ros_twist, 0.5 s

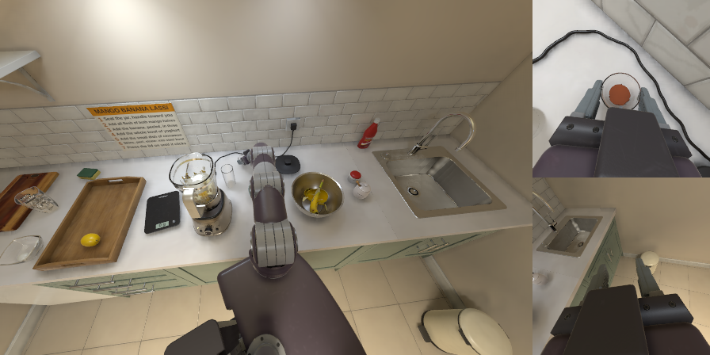R 490 -306 1301, 88 0 -47, 0 -100 0, 51. L 217 830 964, -18 70 -69, 97 26 1, 65. Base. Head 62 52. Camera -23 70 1776, 29 55 -79, 88 -47 0

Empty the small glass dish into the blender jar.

right_twist: {linear: {x: 0.000, y: 0.000, z: 0.000}, angular: {x: 0.00, y: 0.00, z: 0.00}}
right_gripper: {position: 0.051}
left_twist: {linear: {x: -0.017, y: -0.019, z: 0.187}, angular: {x: 0.00, y: -0.02, z: 0.13}}
left_gripper: {position: 0.061}
cmd_vel: {linear: {x: 0.000, y: 0.000}, angular: {z: 0.000}}
head: {pan: 0.00, tilt: 0.00}
